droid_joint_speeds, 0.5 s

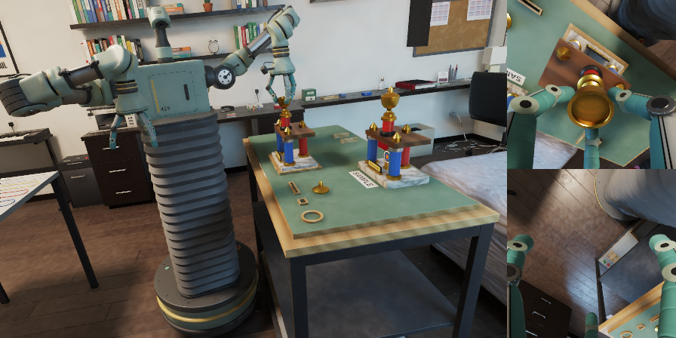R joints 96 38 -74 130 -119 127 139, 355 -147 233, 0 0 -100, 0 100 0, 142, tips 0 -82 147, 71 41 147, -71 41 147. L joints 4 122 5 129 -86 91 -120, 299 385 280, 0 0 -100, -62 -78 0, 46, tips 0 30 146, 27 -16 146, -28 -16 147. Torso joints 385. Base. Camera 1349 -89 463, -89 27 -37, 33 94 -10

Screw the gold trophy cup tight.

[0.00, 0.00, 0.00, 0.00, 0.00, 0.00, 0.00, 0.00, 0.000, 0.000, 0.000, 0.000, 0.000, 0.000, 0.000, 0.000, 0.000, 0.01, -0.02, 0.00, 0.00, -0.01, 0.02, -1.04, 0.78, 0.000, 0.000, 0.000, 0.000, 0.000, 0.000, 0.000, 0.000, 0.000, 0.000, 0.000, 0.000, 0.000]
